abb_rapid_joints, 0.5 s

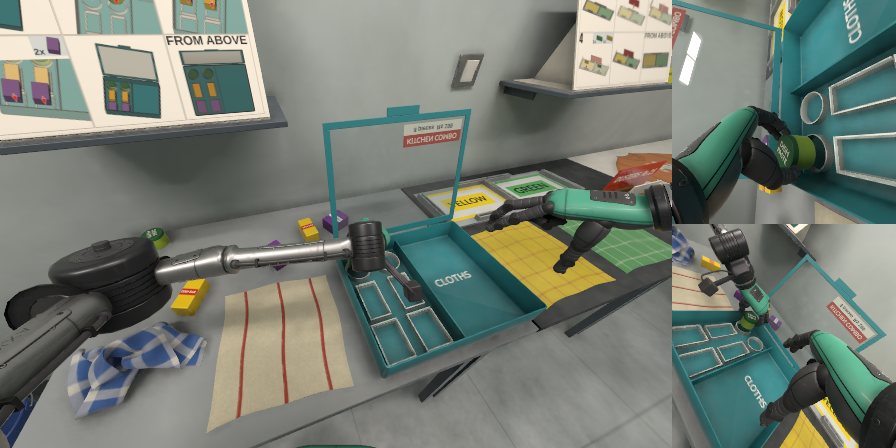R joints 74 105 -65 119 133 -48 -49, 420 -328 210, 16 20 -97, 63 74 25, 96, tips 15 -12 123, 23 106 124, 6 106 125, -10 40 66, -21 39 60. L joints 77 17 -85 103 24 -80 39, 514 -61 78, 34 31 -89, -76 64 -6, 47, tips 17 -16 124, 24 -77 126, 6 -79 125, -10 -43 56, -22 -42 51. Torso joints 232. Base. Head 0 33. Camera 150 0 491, 76 0 -66, 0 -100 0
T_ROB_R: MoveAbsJ [73.9,104.8,-65.5,118.9,132.6,-48.3,-49.4], vmax, fine, tool0;
T_ROB_R: g_MoveTo 96.0;
T_ROB_R: Set_thumb [15.1,-12.3,123.0];
T_ROB_R: Set_index [23.3,105.5,124.3];
T_ROB_R: Set_middle [6.2,106.3,125.3];
T_ROB_R: Set_ring [-10.2,39.9,66.2];
T_ROB_R: Set_little [-21.3,38.8,60.1];
T_ROB_L: MoveAbsJ [76.7,17.2,-85.4,103.2,23.6,-80.2,39.0], vmax, fine, tool0;
T_ROB_L: g_MoveTo 47.4;
T_ROB_L: Set_thumb [16.5,-15.6,124.3];
T_ROB_L: Set_index [24.3,-76.7,125.5];
T_ROB_L: Set_middle [6.2,-79.3,125.1];
T_ROB_L: Set_ring [-10.3,-43.2,55.9];
T_ROB_L: Set_little [-22.1,-42.0,50.6];
Set_torso [231.6];
Set_base [0.0,0.0,0.0];
Set_head [0.1,32.9];

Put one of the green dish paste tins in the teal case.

T_ROB_R: Set_thumb [14.9,-12.0,123.1];
T_ROB_R: Set_index [23.1,105.6,124.2];
T_ROB_R: Set_ring [-10.4,40.0,66.1];
T_ROB_R: Set_little [-21.0,38.7,59.9];
T_ROB_L: MoveAbsJ [75.5,17.0,-86.3,102.3,22.1,-79.2,39.6], vmax, fine, tool0;
T_ROB_L: g_MoveTo 32.5;
T_ROB_L: Set_thumb [17.5,-38.6,119.3];
T_ROB_L: Set_index [23.0,-63.5,123.3];
T_ROB_L: Set_middle [6.1,-68.9,122.9];
T_ROB_L: Set_ring [-10.6,-42.6,55.8];
T_ROB_L: Set_little [-21.7,-42.0,50.5];
Set_base [0.1,0.2,0.0];
